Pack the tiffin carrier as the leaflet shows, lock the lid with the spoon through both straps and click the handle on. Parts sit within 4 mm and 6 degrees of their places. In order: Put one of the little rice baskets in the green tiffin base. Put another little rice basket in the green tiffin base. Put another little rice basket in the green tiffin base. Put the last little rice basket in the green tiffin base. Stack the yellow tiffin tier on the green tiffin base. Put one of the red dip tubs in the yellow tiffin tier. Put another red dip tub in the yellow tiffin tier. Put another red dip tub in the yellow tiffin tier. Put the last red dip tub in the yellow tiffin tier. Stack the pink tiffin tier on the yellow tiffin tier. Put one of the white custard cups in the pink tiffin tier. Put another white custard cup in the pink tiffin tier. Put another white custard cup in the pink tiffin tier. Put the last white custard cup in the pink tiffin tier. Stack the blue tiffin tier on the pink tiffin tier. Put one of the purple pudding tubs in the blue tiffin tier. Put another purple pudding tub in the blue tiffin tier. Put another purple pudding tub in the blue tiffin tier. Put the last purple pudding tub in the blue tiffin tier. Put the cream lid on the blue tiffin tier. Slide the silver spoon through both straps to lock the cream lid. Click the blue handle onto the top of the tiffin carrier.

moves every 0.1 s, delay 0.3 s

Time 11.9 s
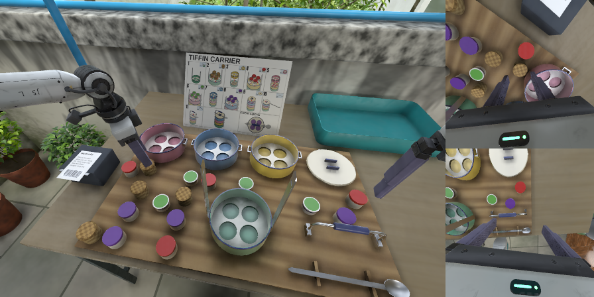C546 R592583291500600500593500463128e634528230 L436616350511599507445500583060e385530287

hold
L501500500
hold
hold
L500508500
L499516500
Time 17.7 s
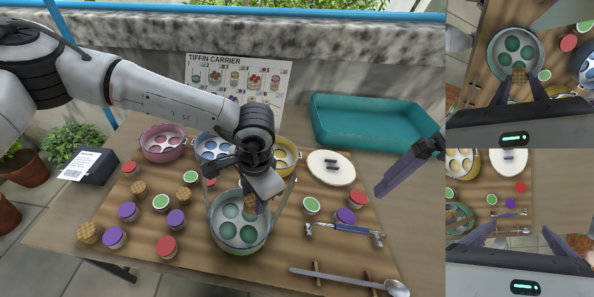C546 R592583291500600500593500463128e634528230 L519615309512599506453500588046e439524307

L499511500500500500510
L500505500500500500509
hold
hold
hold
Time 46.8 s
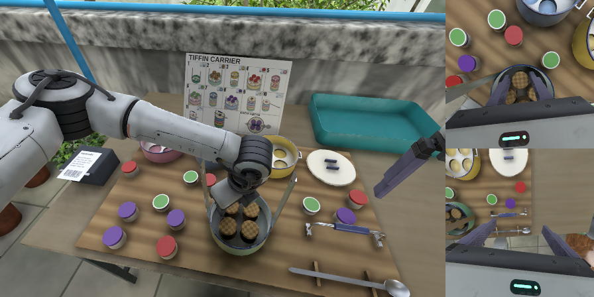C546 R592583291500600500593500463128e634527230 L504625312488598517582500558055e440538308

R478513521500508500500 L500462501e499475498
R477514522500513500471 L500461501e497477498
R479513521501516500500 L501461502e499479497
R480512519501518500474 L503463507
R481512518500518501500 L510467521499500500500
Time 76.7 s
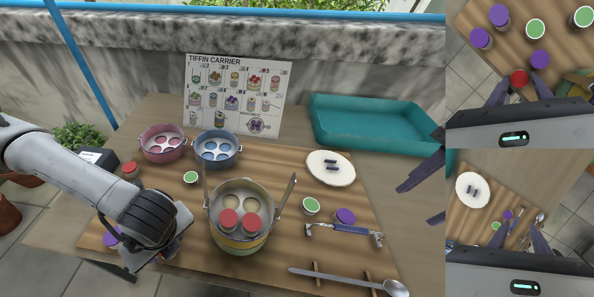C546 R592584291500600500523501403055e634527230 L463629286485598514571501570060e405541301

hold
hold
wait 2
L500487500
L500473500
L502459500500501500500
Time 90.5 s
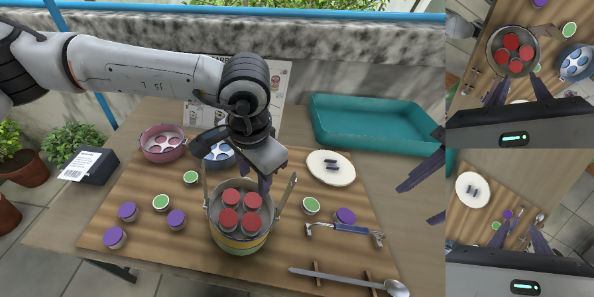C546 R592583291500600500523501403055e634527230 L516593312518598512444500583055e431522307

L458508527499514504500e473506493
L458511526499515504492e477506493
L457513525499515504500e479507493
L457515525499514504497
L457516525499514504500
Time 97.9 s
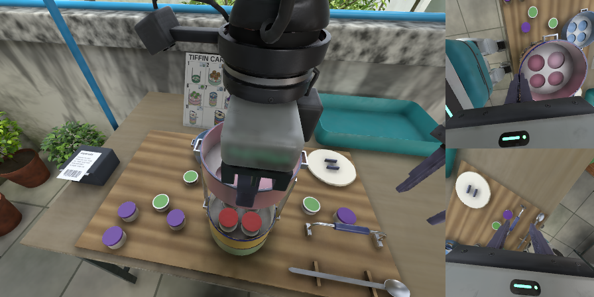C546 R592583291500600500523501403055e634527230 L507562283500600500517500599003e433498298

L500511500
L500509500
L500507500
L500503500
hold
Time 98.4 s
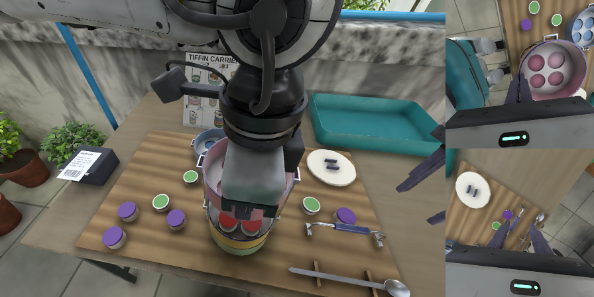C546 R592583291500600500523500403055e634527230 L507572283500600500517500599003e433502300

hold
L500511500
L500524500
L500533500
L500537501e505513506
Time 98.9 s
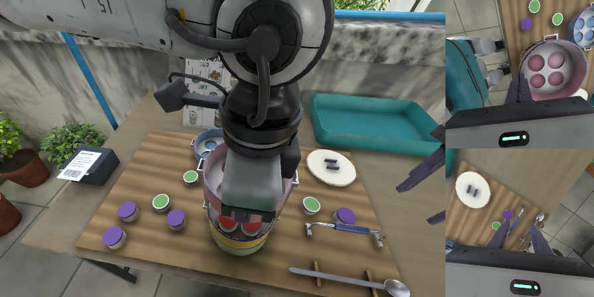C546 R592583291500600500523500403055e634527230 L507575283500600500517500599003e434503301

L501535501e506513505
L500529500e505512504
L500520500e503509503
L500511500501500500519e502505502
L500504500e500501501
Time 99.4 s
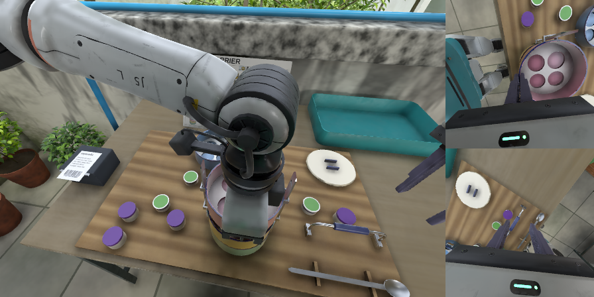C546 R592583291500600501523501403055e634527230 L507592283500600500517500599003e436510304

L500500500e500498500
hold
hold
L500500500500500500500
hold
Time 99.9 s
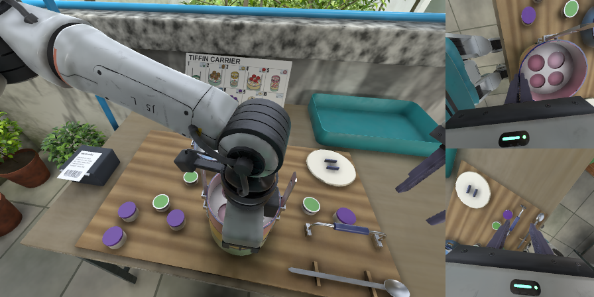C546 R592583291500600500523501403055e634527230 L507599283500600500517500599003e437514305

hold
L500489500
L500478501
L499473505
L497474511
L493480526500498500500
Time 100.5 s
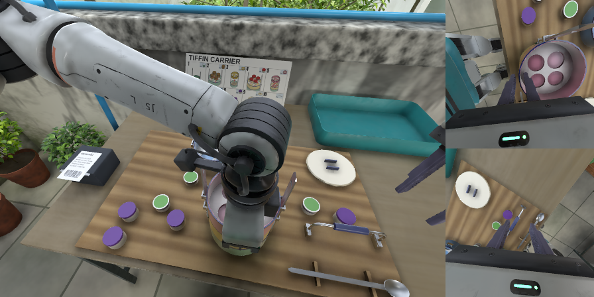C546 R592583291500600500523500403055e634527230 L507598283500600500517500599022e437513305

L490487539500496501511
L487493546500493502500
L487497548500491503521
L487499549501490503500
L487500549501490503518e498501500
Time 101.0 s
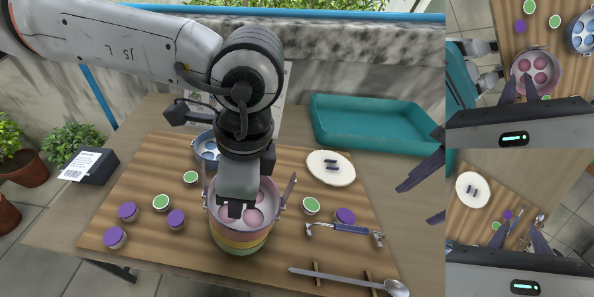C546 R592583291500600501523501403055e634527230 L504585294500600500514500599022e430509303

L485502548501490503500
L482504546501490503505
L477509543500490503500
L473513539500489503500
L468520528501489502500
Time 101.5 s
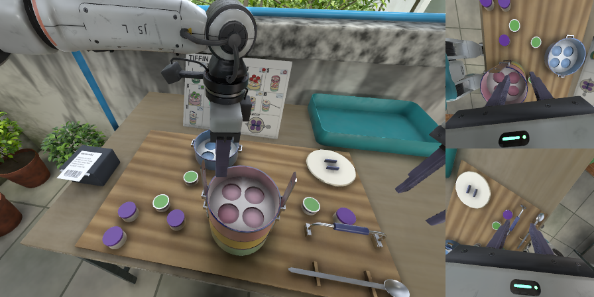C546 R592583291500600501523501403055e634527230 L497584320495600499495500600055e427511304

L465527517501490502500
L469535508500490503500
L475542503500490503500
L483546502500492502500
L489546501500494501500e500519503
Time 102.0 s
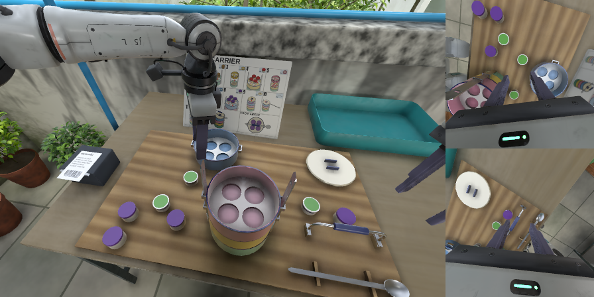C546 R592583291500600501523501403055e634527230 L481593338490600497475500597060e421518304

L494538500500497501500
L498526500
L500513500
hold
L501500500
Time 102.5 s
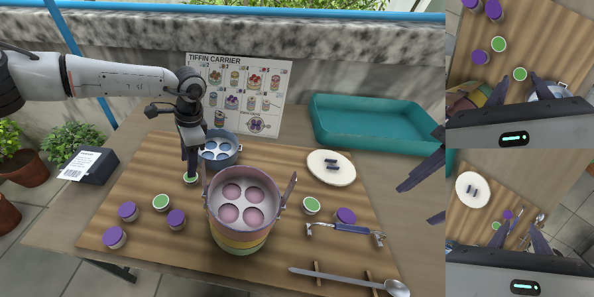C546 R592583291500600500523500403055e634527230 L472616339487599495463500593060e419528306

hold
hold
hold
L500506500
L500512500
L500516500
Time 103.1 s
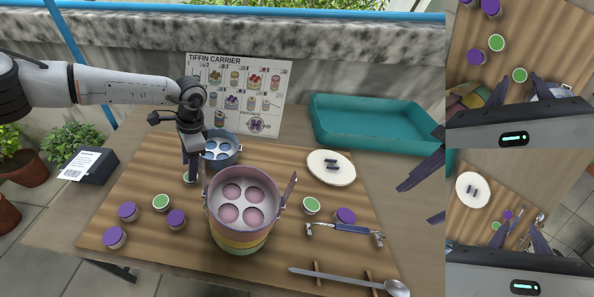C546 R592583291500600500523501403055e634527230 L472620339487599495463500593060e419529306

L500518500
L500516500
L500513500
L500507500
hold
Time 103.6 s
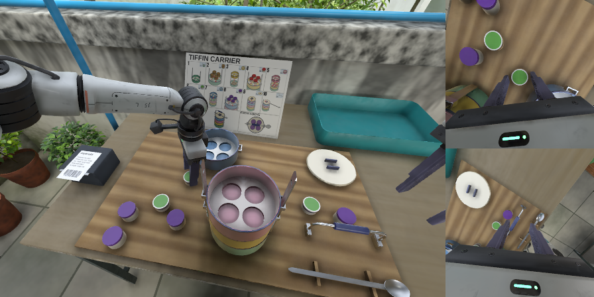C546 R592583291500600500523500403055e634527230 L472627339487599495463500593060e420533306

hold
L499500500500500500482
hold
L500500500
hold
hold
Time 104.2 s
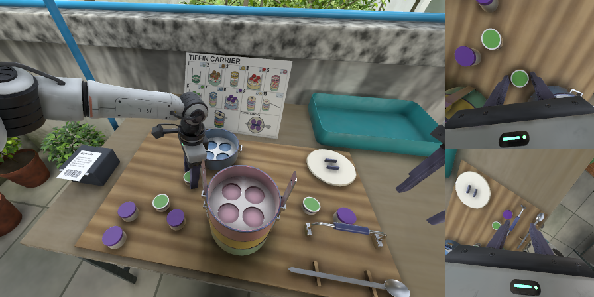C546 R592583291500600500523501403055e634527230 L472630339487599495463500593060e421535307

hold
hold
hold
L500488500
L500474500
L501461500
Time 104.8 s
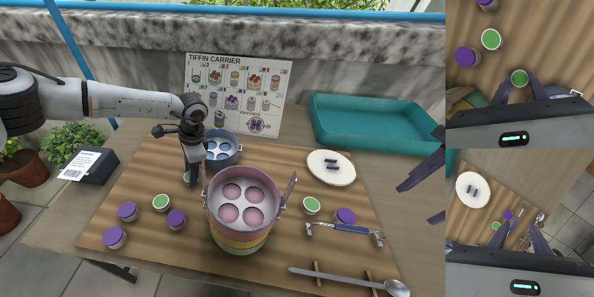C546 R592583291500600500523501403055e634527230 L472630339487599495463500593046e421535307

L502453499500499500500
L505449497
L507449496499498500500
L511450493499498501500e508473497
L516452491499498501500
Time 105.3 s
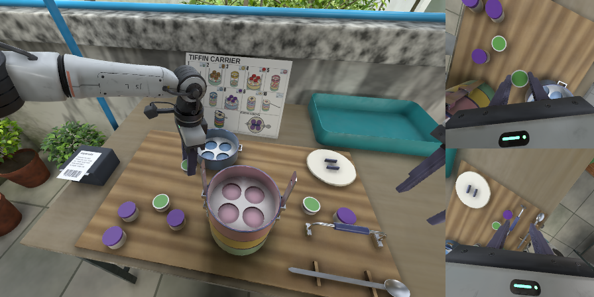C546 R592583291500600500523500403055e634527230 L473611339488599496462499593046e418527305

L523458487500498500500
L531465483500498500500
L537476480500498500500
L542486476500498500500
L543493472500498500500
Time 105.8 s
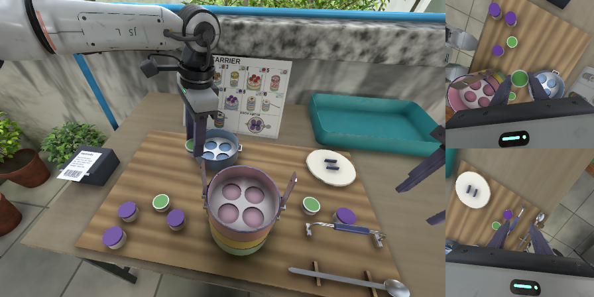C546 R592583291500600500523500403055e634527230 L482586333488599495459500591046e422514304

L539496469500498500500
L530498462499498499500
L519499457499498499500e509490496
L501502454500498499500
L487506457
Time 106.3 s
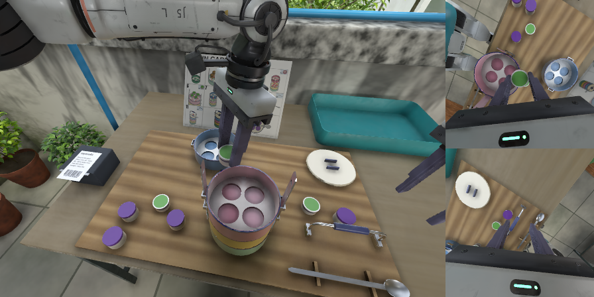C546 R592583291500600500523500403055e634527230 L503580318487599494455499590046e438509304

L486513470
L492517483
L497512493
hold
L499500500
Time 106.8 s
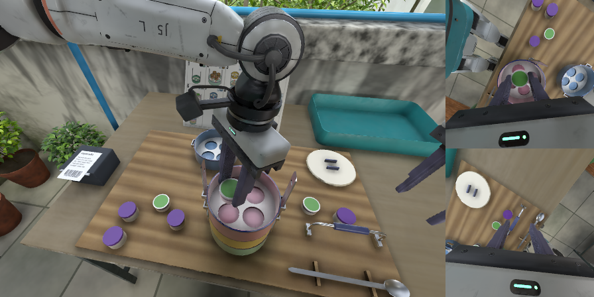C546 R592583291500600500523501403055e634527230 L502584298488599495454499589046e436505302

hold
L500502500
L500512501
L500523501
L500528500
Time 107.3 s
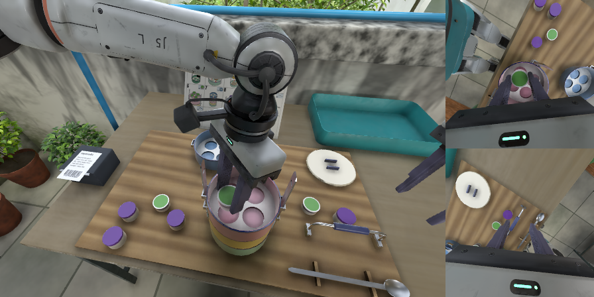C546 R592583291500600500523501403055e634527230 L501586296488599494453500589046e435507303

L500527500500500500500
L500521499
L500514499500500500510
L500506500500500500509
hold
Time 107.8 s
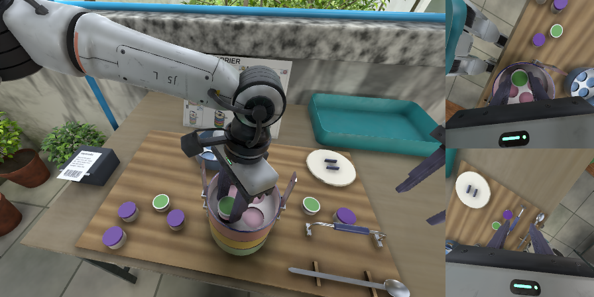C546 R592583291500600500523500403055e634527230 L501598297488599494453500588046e437513305

hold
L500500500
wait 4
L500488500
L500475500
L498469497
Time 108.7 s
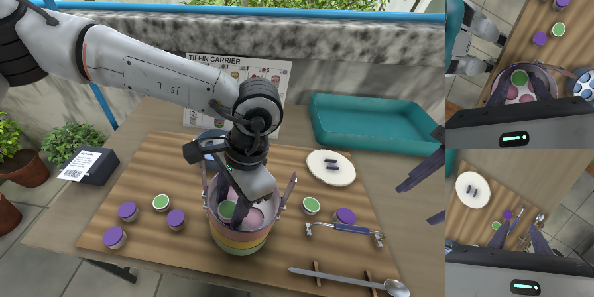C546 R592583291500600500523500403055e634527230 L501601297488599493453500588055e437514305

L494469491500500500500
L486476478501500499500e483481492
L477485465501500498503e476483491
L472494460501499497500e470489491
L469502464502499496500e467494491
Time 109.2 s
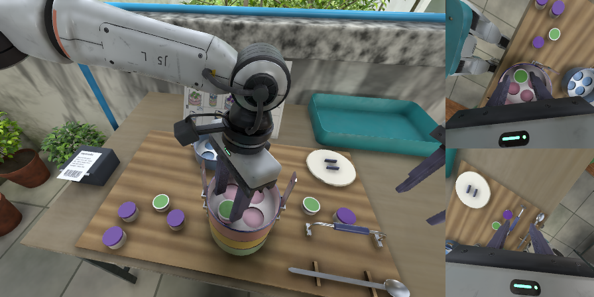C546 R592583291500600500523500403055e634527230 L500589295488599494453500588055e434508303

L465513482502500495500
L463522502502500495500
L464529518502499495500
L467530529502499496500
L471529534502499496503
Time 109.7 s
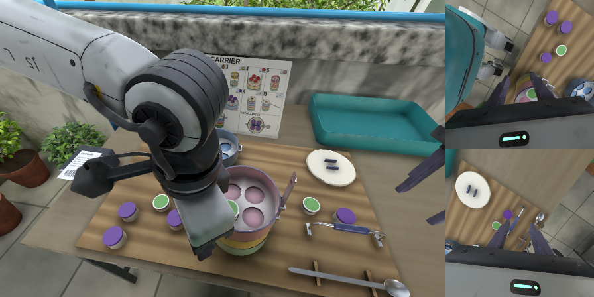C546 R592583291500600501523501403055e634527230 L485588279495600498453499588058e417504298

L473529537503500495500
L474529539504500495500e466522479
L475528540504499496500e473517481
L476528541503499496500
L477527540503500497500
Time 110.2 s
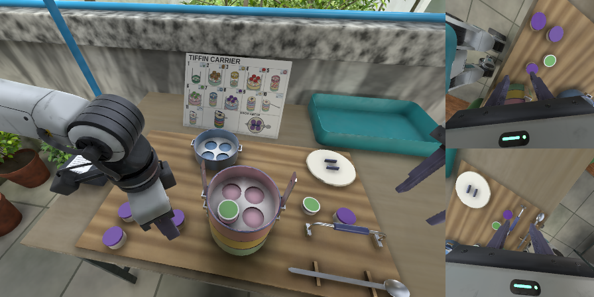C546 R592583291500600501523501403055e634527230 L468603293505600502452501588061e391519290

L481522532502500498500
L487515523
L493508513
hold
hold
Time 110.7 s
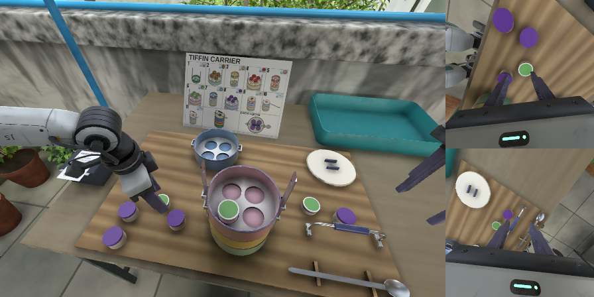C546 R592583291500600501523501403055e634527230 L455618314512599506451501587061e381528282

hold
hold
hold
L501499500
hold
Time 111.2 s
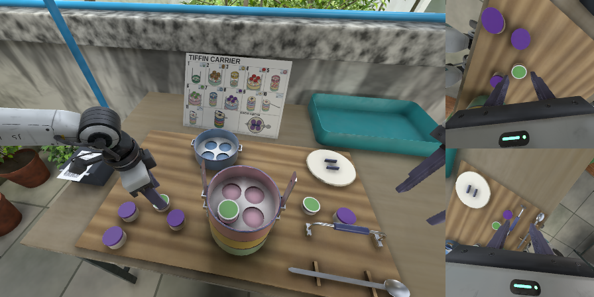C546 R592583291500600500523500403055e634527230 L453620317512599507451500587061e380529282

L501500500
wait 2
L500506500
L500513499
L500517499
L500517500
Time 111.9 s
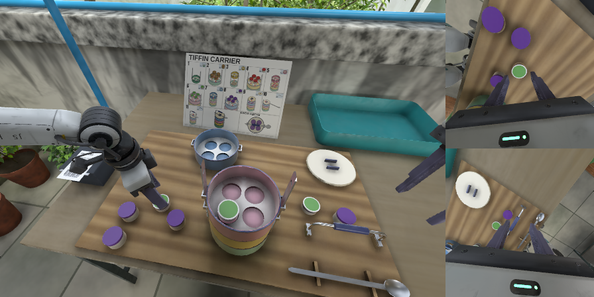C546 R592583291500600500523500403055e634527230 L454620317512599507451500587061e381529283

L500516500
L500513500
L500507500
hold
hold
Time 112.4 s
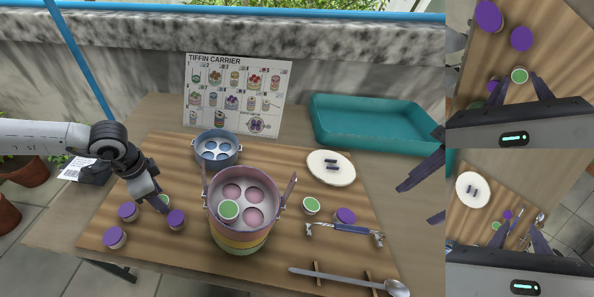C546 R592583291500600500523500403055e634527230 L454627317512599507451500587061e382533284

L500500500500500500481
hold
hold
hold
hold
hold
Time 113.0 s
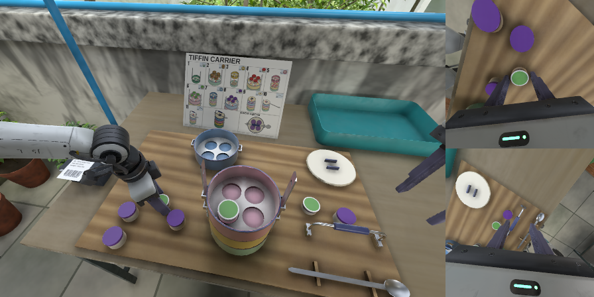C546 R592583291500600500523501403055e634527230 L454630317512599507451500587048e382533285

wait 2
L500488500e500491499
L502475501
L511465506
L521461510
L528460514
L532462516
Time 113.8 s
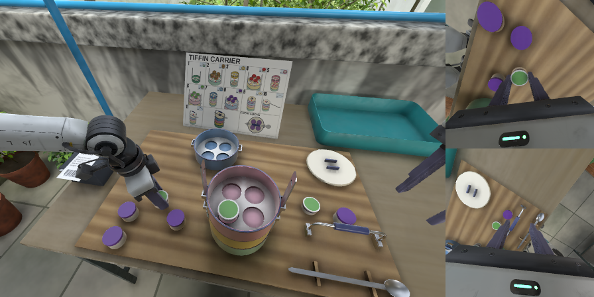C546 R592583291500600500523500403055e634527230 L455623318513599507451500587046e382530284

L534465517
L535466518e531481518
L536466517500501500500
L538467515
L540469510
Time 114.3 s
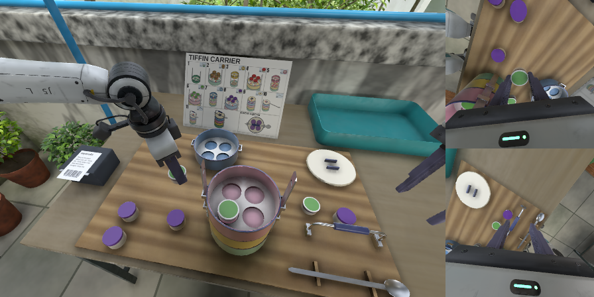C546 R592583291500600500523500403055e634527230 L471602326512599506451500587046e393522292

L541470505501501499500
L543473496
L543479486
L541487475e532486503
L538494467e529487501
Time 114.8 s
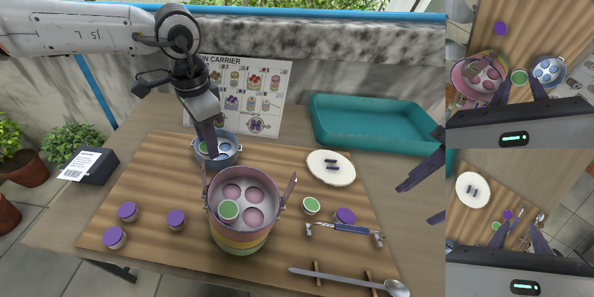C546 R592583291500600500523500403055e634527230 L493585331512599506453500588046e412513300

L534502462500501500500
L531508464
L523513473
L514515483
L505511493
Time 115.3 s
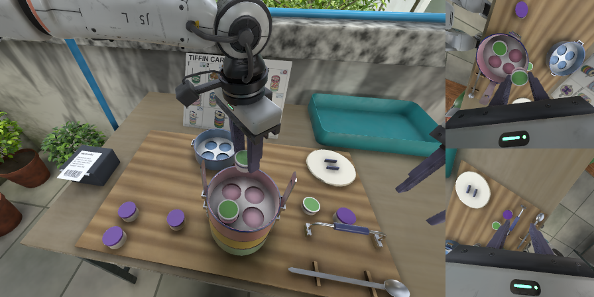C546 R592583291500600500523500403055e634527230 L514581315512599507453499588046e430506302

L501504498
hold
hold
L500512501
L500524501
L500529500
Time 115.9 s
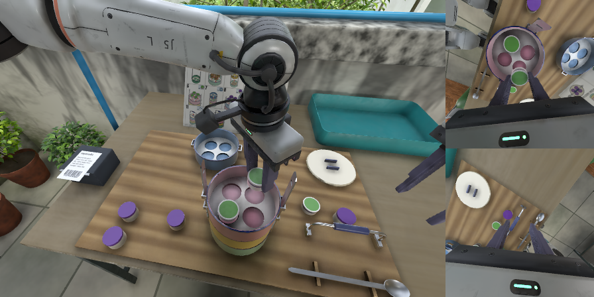C546 R592583291500600500523500403055e634527230 L519586309512599507453500588046e436507303

L500527500
L500520500
L500513500500500500510
L500507500500500500509
hold
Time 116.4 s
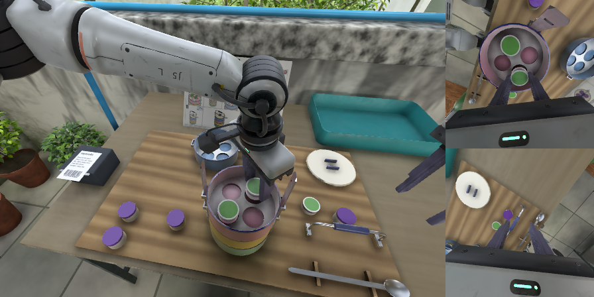C546 R592583291500600500523501403055e634527230 L519598309512599506453500589046e438513305

hold
hold
hold
hold
hold
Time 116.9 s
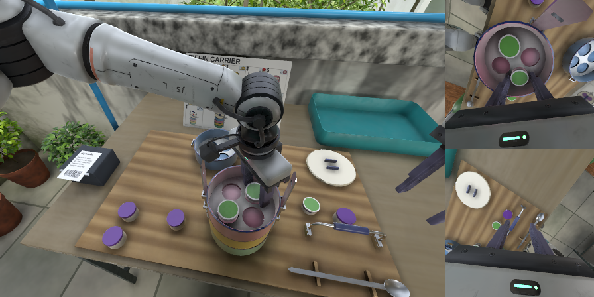C546 R592583291500600500523501403055e634527230 L519601309512599506454500589055e438515306

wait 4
L499488500
L499476501
L498470504e494484495
L495470508500502500500e492486495
L489476520500511499500e484497498
L483485531500522499503e479507501
L480493535500531499500
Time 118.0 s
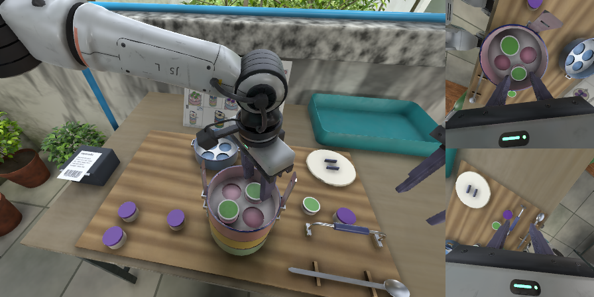C546 R592583291500600500523501403055e634527230 L519595309512599506453500589055e437510304

L481497533500536499500
L482500532501538499500
L483504532501538499505
L488514529500538499500
L494524524500539499500
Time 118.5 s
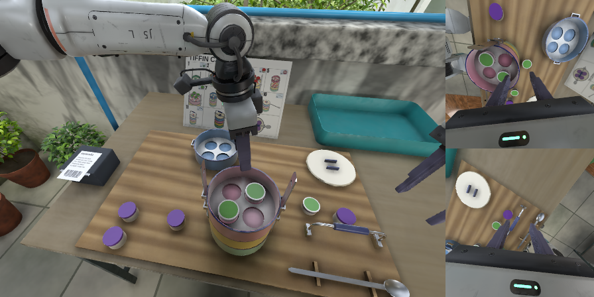C546 R592583291500600501523501403055e634527230 L510585325516599500496501600055e427514305

L503531514500539499500
L510534504500538499500
L514536496500538499500
L515535492500538499500
L517535489500536499500
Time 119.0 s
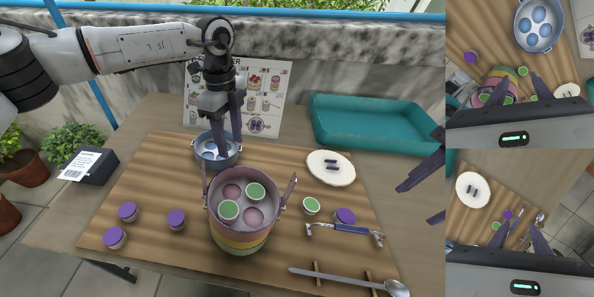C546 R592583291500600501523501403055e634527230 L505594338514598488563501577060e431527308

L518535488500532500500
L517531489500521500500
L514523490500509500500
L507512495
L503504499501500499500
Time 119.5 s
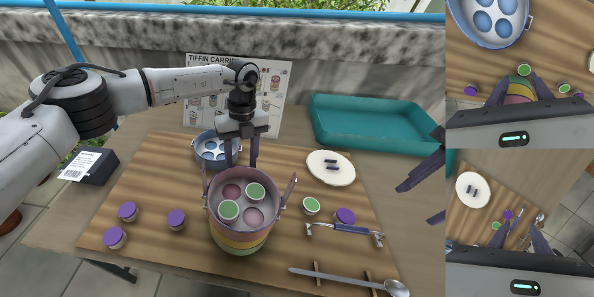C546 R592583291500600500523500403055e634527230 L514614334504598479598500520060e448539308

hold
hold
L500505500
L500512499
L500517499
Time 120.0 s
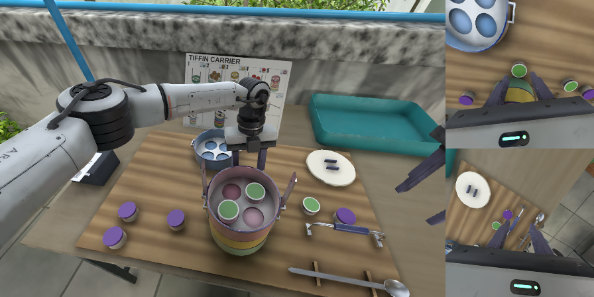C546 R592583291500600500523501403055e634527230 L518620331503598479599500512060e452542307

L501518500
L501516500
L500513500
L500507500
hold
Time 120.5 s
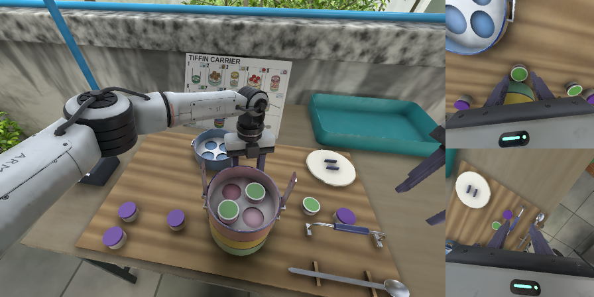C546 R592583291500600500523500403055e634527230 L518626331503598479599500512060e453546306

hold
L500500500500500500482
hold
hold
hold
hold
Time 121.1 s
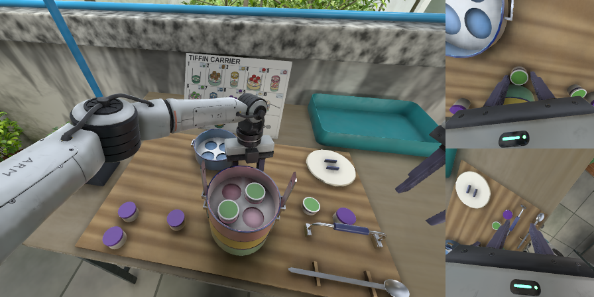C546 R592583291500600500523501403055e634527230 L518630331503598479599500512060e454548306

hold
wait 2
L500487500
L500474501
L499461505500498500500
L499453508499496501500
